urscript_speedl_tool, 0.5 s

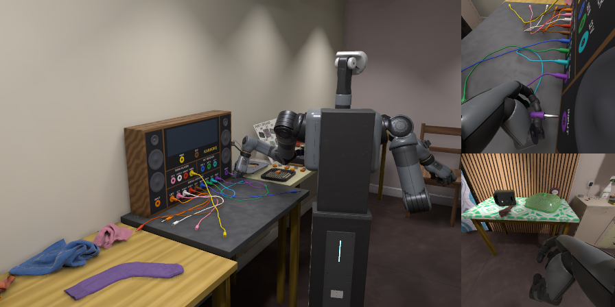R 988 566 1644, 33 84 43, 65 13 -75, 10, tips 17 28 107, 26 65 109, 6 44 75, -13 40 67. L 10 662 2070, -41 81 42, -2 -47 88, 0, tips 16 -35 108, 25 -58 109, 6 -45 63, -14 -43 56. Base. Camera 702, 0 25 97, 100 1 0

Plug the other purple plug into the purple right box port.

speedl(in_tool([0.000, 0.000, 0.000, 0.00, 0.00, 0.00]), a=5) # right
rq_move(228) # right
set_thumb([0.000, 0.000, 0.000]) # right
set_index([0.000, 0.000, 0.000]) # right
set_middle([0.000, 0.000, 0.000]) # right
set_ring([0.000, 0.000, 0.000]) # right
speedl(in_tool([0.010, 0.008, 0.022, -0.06, 0.02, 0.09]), a=5) # left
rq_move(254) # left
set_thumb([0.000, 0.000, 0.000]) # left
set_index([0.000, 0.000, 0.000]) # left
set_middle([0.000, 0.000, 0.000]) # left
set_ring([0.000, 0.000, 0.000]) # left
set_base([0.000, 0.000, 0.000])
